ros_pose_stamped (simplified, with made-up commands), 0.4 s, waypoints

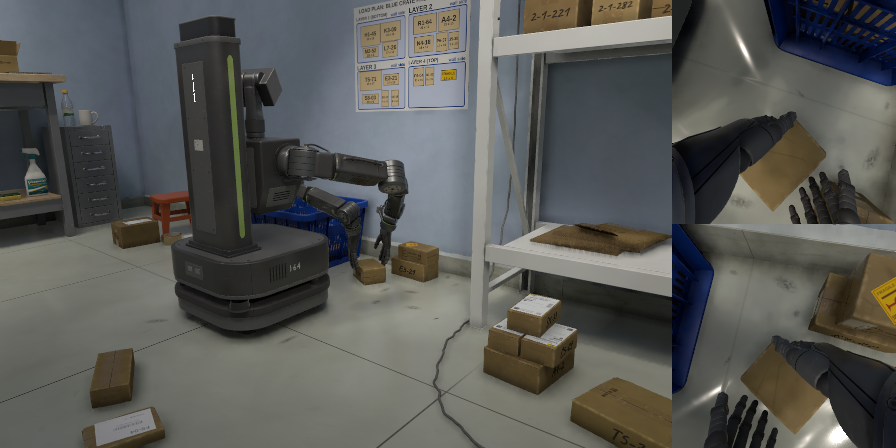R 500 -115 116, -63 52 -57, 59 -16 -79, 31, tips 57 74 73, 28 114 89, 5 122 93, -18 114 89, -40 96 77. L 486 -106 116, 77 -29 -57, 43 -43 79, 31, tips 58 -74 73, 27 -113 89, 5 -122 93, -18 -115 89, -40 -96 77. Base. Camera -994 -1342 673, 71 67 -22, 68 -73 -3
right_pose: {position: {x: 0.4998, y: -0.1153, z: 0.1159}, orientation: {x: -0.746, y: -0.478, z: 0.143, w: 0.441}}
right_gripper: {position: 0.0312}
right_thumb: {thumb_x: 0.0575, thumb_y: 0.0740, thumb_z: 0.0726}
right_index: {index_x: 0.0276, index_y: 0.1137, index_z: 0.0888}
right_middle: {middle_x: 0.0048, middle_y: 0.1220, middle_z: 0.0935}
right_ring: {ring_x: -0.0178, ring_y: 0.1140, ring_z: 0.0889}
right_little: {little_x: -0.0398, little_y: 0.0959, little_z: 0.0772}
left_pose: {position: {x: 0.4855, y: -0.1056, z: 0.1161}, orientation: {x: 0.787, y: 0.407, z: 0.309, w: 0.345}}
left_gripper: {position: 0.0311}
left_thumb: {thumb_x: 0.0577, thumb_y: -0.0737, thumb_z: 0.0726}
left_index: {index_x: 0.0274, index_y: -0.1133, index_z: 0.0887}
left_middle: {middle_x: 0.0050, middle_y: -0.1215, middle_z: 0.0928}
left_ring: {ring_x: -0.0184, ring_y: -0.1152, ring_z: 0.0891}
left_little: {little_x: -0.0396, little_y: -0.0963, little_z: 0.0774}
base: {forward: 0.0000, left: 0.0000, turn_left: 0.000}

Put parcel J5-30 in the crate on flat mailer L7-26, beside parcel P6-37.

right_pose: {position: {x: 0.4966, y: -0.1140, z: 0.0947}, orientation: {x: -0.747, y: -0.477, z: 0.142, w: 0.439}}
right_gripper: {position: 0.0266}
right_thumb: {thumb_x: 0.0575, thumb_y: 0.0741, thumb_z: 0.0726}
right_index: {index_x: 0.0266, index_y: 0.1089, index_z: 0.0926}
right_middle: {middle_x: 0.0048, middle_y: 0.1180, middle_z: 0.0964}
right_ring: {ring_x: -0.0168, ring_y: 0.1073, ring_z: 0.0945}
right_little: {little_x: -0.0376, little_y: 0.0904, little_z: 0.0817}
left_pose: {position: {x: 0.4886, y: -0.1073, z: 0.0949}, orientation: {x: 0.787, y: 0.407, z: 0.309, w: 0.345}}
left_gripper: {position: 0.0268}
left_thumb: {thumb_x: 0.0582, thumb_y: -0.0736, thumb_z: 0.0731}
left_index: {index_x: 0.0274, index_y: -0.1103, index_z: 0.0907}
left_middle: {middle_x: 0.0050, middle_y: -0.1149, middle_z: 0.0986}
left_ring: {ring_x: -0.0174, ring_y: -0.1097, ring_z: 0.0926}
left_little: {little_x: -0.0385, little_y: -0.0920, little_z: 0.0807}
base: {forward: 0.0000, left: -0.0001, turn_left: 0.000}
